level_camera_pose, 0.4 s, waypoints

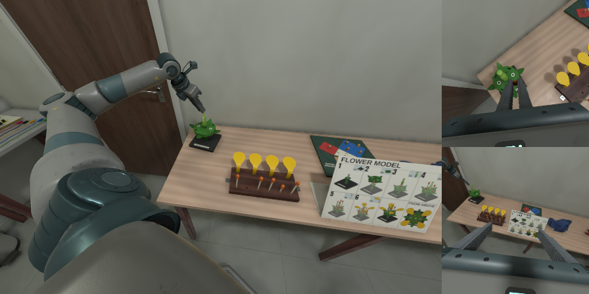R 467 36 -77, 4 62 78, 100 -2 -4, 128. L -100 383 673, 33 87 37, 75 -1 -66, 13. Base. Head 39 44. Camera 1516, 0 70 72, 100 0 0
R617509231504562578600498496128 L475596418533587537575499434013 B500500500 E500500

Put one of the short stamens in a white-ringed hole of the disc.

L465606440524587543587500451000
